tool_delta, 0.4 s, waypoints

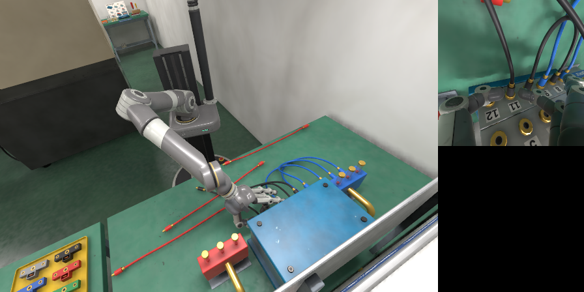R 62 742 355, 54 83 -12, 76 -42 49, 24, tips 0 -25 157, 30 108 169, 0 23 160, -30 108 170. Base. Camera 811, -9 70 71, 99 12 0

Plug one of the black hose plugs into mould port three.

R528489464518487526501t500500500i500515489m500500500r500516488 B500500500
